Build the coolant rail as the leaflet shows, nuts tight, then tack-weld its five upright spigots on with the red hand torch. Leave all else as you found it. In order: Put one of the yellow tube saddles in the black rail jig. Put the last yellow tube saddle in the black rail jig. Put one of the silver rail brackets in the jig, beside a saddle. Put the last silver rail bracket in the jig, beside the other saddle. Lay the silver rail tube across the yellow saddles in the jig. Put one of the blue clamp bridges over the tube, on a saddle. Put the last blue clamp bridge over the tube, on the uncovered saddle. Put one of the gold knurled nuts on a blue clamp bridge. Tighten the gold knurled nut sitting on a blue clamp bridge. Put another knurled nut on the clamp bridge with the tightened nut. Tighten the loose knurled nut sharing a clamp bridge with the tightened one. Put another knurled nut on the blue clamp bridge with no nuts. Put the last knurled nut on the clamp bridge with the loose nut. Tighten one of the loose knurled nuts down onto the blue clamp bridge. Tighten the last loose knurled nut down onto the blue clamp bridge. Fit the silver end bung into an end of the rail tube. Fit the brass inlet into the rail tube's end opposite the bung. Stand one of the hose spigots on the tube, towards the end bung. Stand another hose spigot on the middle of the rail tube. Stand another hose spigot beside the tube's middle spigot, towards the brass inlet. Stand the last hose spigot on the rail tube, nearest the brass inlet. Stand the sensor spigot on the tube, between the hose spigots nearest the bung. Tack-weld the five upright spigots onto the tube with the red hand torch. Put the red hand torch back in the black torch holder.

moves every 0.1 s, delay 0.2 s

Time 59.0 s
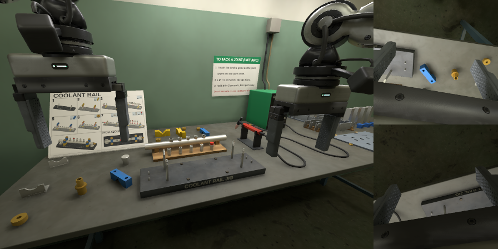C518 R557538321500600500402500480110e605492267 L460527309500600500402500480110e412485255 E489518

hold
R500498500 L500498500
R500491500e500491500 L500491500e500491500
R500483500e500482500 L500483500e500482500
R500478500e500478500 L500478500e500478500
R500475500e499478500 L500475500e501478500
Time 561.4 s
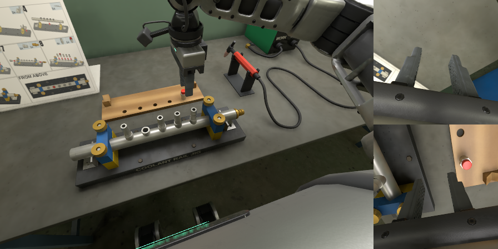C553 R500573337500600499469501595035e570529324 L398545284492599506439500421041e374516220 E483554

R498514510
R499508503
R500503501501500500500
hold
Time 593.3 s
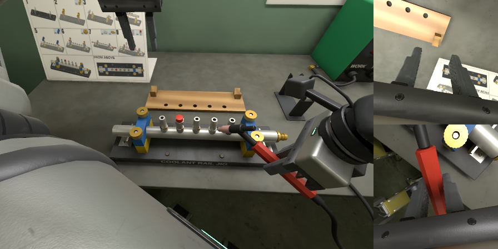C552 R543573283480597517567501574021e616525237 L475545344499599510400500497041e410517322 E533552

hold
R501499500
R502497499
hold
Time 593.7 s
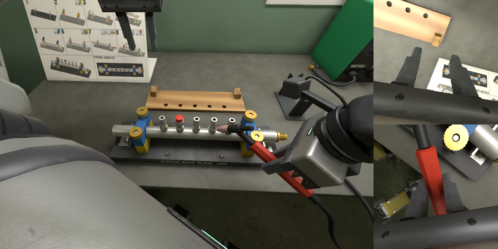C552 R543574283480597517567501574021e616526238 L475545344499599510400500497041e410517322 E533552

hold
R500499499
hold
hold
hold
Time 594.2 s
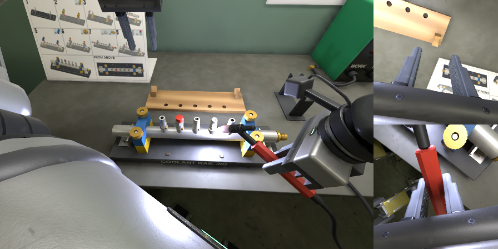C552 R543573283480597517567501574021e616525237 L475545344499599510400500497041e410517322 E533552

hold
hold
hold
hold
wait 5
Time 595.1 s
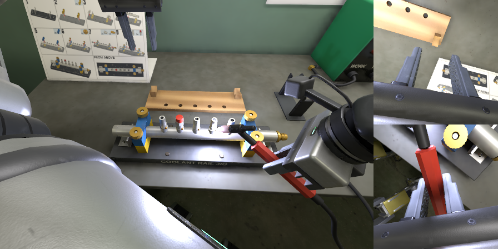C552 R543573283480597517567501574021e616525237 L475545344499599510400500497041e410517322 E533552

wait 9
R501499500
R504495497
R509491494
R517493495
R523497497
R522500499
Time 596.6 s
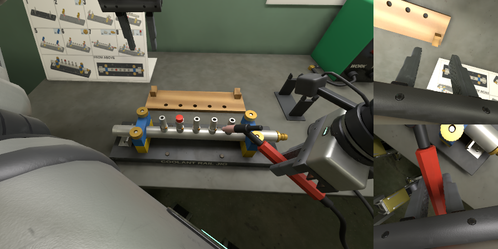C552 R546571281480597517567500574021e617524235 L475545344499599510400500497041e410517322 E533552

R517501500
R509500500
hold
hold
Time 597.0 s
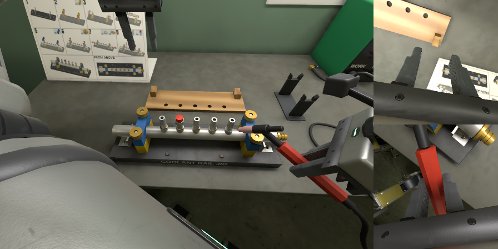C552 R555571281480597517567501574021e621526226 L475545344499599510400500497041e410517322 E533552

R498502502
R496505504
R495505504
R496504503
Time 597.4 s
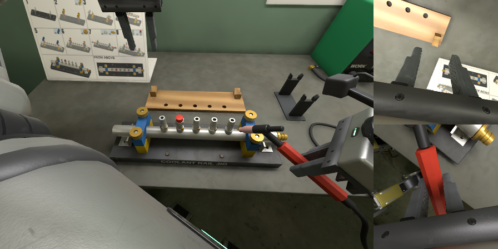C552 R554572281480597517567501574021e621526226 L475545344499599510400500497041e410517322 E533552

R497503503
R498503502
R499501501
hold
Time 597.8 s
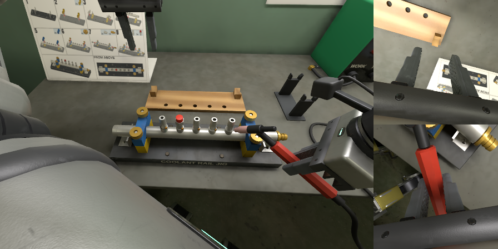C552 R553574283481597517567501574021e620527229 L475545344499599510400500497041e410517322 E533552

R501498500
R502497498
hold
R500498499
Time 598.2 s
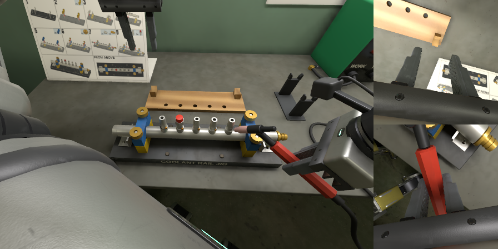C552 R553574283480597517567501574021e620527229 L475545344499599510400500497041e410517322 E533552

hold
hold
hold
hold
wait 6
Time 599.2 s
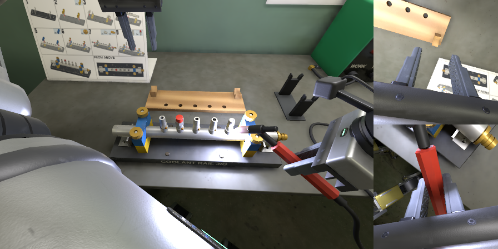C552 R553573282480597517567501574021e620527228 L475545344499599510400500497041e410517322 E533552

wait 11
R501499500
R503497498
R504494496
R504493496
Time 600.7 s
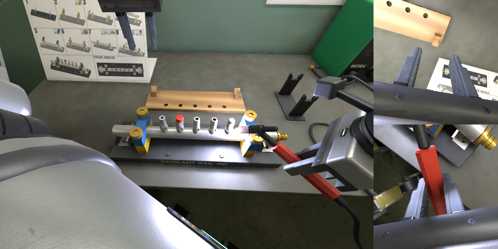C552 R553573282480597517567501574021e620527228 L475545344499599510400500497041e410517322 E533552

R504493496
R503496497
hold
hold
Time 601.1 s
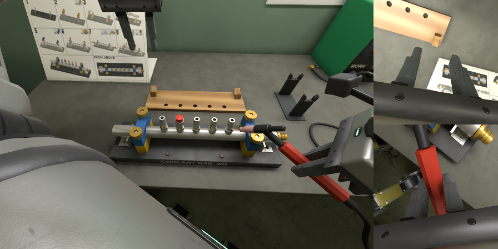C552 R555570280480597517567501574021e621526225 L475545344499599510400500497041e410517322 E533552

R504493502500501500500
R510486505499504500500
R524486510497511499500
R538489516496518499500e502490490
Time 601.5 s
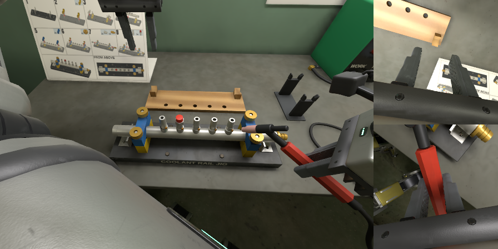C552 R556570280480597517567501574021e621525224 L475545344499599510400500497041e410517322 E533552

R548489520495523499500
R552489521495525498500
R548490520495523498500
R542491517495520498500
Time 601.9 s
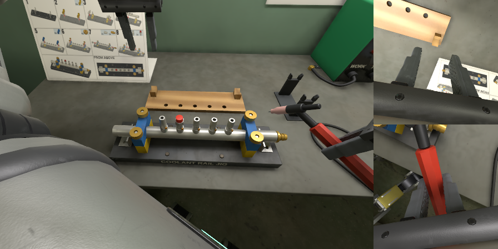C552 R568565286485598516581503558021e622522221 L475545344499599510400500497041e410517322 E533552

R531493513497515499500
R520495508498509499500
R509497504499504499500
hold
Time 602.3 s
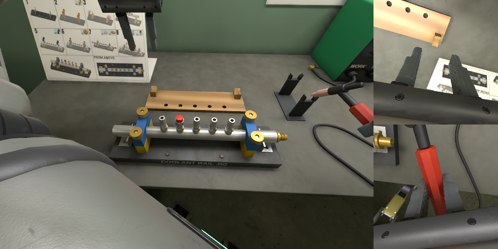C552 R588560294491599512596505528021e621520222 L475545344499599510400500497041e410517322 E533552

R500499500
hold
B500500501
B500500509
B500500525
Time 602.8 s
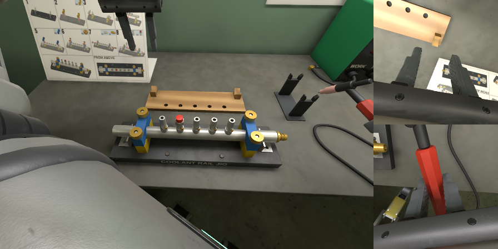C552 R592560296492599511597505523021e621520223 L475545344499599510400500497041e410517322 E533552

R499499501 L499500500 B500500541
L498500500 B500500554
B500500562
B500500565
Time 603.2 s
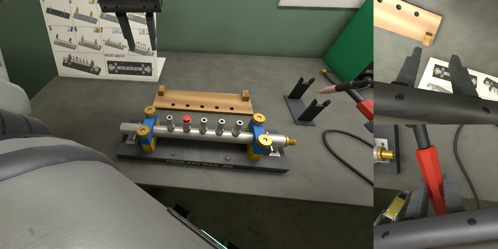C552 R592560296492599512597505523021e621520223 L474545344499599510400499496041e410517322 E533552

B500500562
B500500554
R500500500 B500500541
B500500526
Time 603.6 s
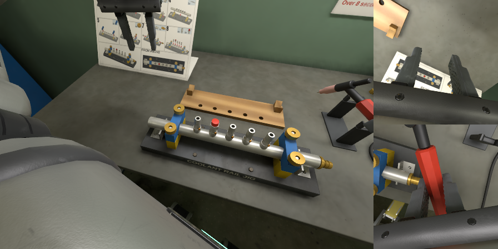C552 R592559296492599511597505523021e621519223 L474545344499599510400500497041e410517321 E533552

L501500500
R501499499
L501500500
R500499499
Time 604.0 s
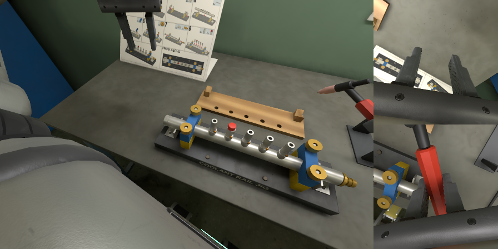C552 R592560296493599511597505523021e621520223 L474545344499599510400500497041e410517321 E533552

hold
hold
R501500500
R508501503499504500500
R518503507498509500500
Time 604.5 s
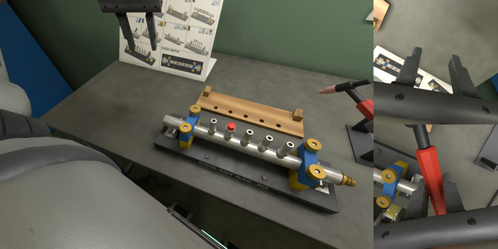C552 R592560296492599511597505523021e621520223 L475545344499599510400500497041e410517322 E533552

R529506513497514499500
R540508517496519498500
R548509520495522498500
R551510521494524499500
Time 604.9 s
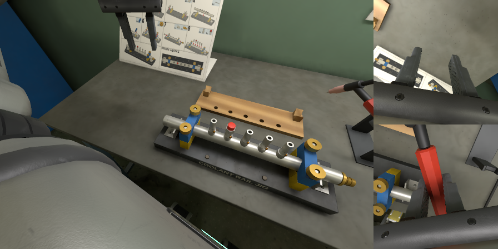C552 R598561298493599510599505513021e620520225 L475545344499599510400500497041e410517322 E533552

R548510520495523498500
R541510517496520498500
R527512511497513498500
R512514505499506499500
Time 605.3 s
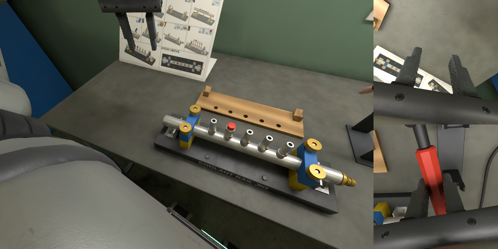C552 R621566308498600502597503474021e617521235 L475545344499599510400499497041e410517322 E533552

R504508502
hold
hold
hold
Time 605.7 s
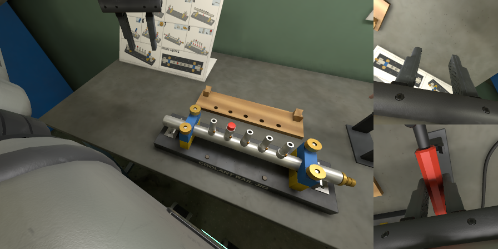C552 R629571311499600500592501462021e614522241 L475545344499599510400500497041e410517322 E533552

R500507500
R500514499
R500515499
R499513500
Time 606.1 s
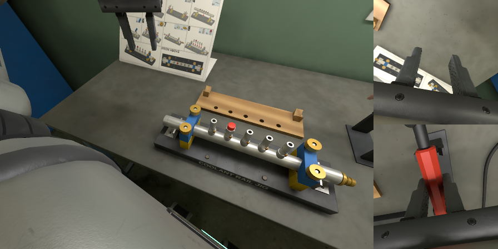C552 R629572311499600500593501462021e614523241 L475545344499599510400500497041e410517322 E533552

R499510500
R500506500
hold
hold
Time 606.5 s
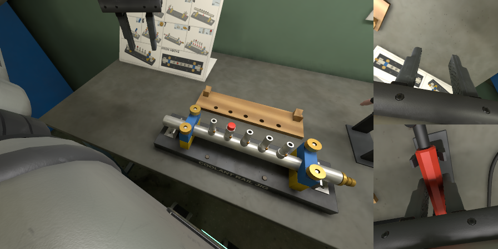C552 R629579311499600500593501462021e615526240 L475545344499599510400500497041e410517322 E533552

R500500500
hold
R500500500500500500512
hold
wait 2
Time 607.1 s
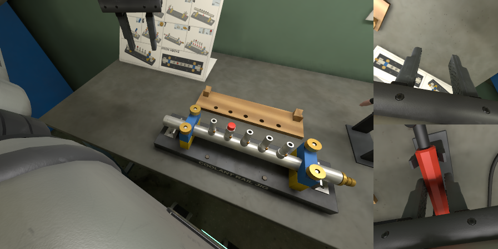C552 R629579311499600500593501462033e615526240 L475545344499599510400500497041e410517322 E533552

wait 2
R500491500500500500527
R499480499
R495467497
R490458493
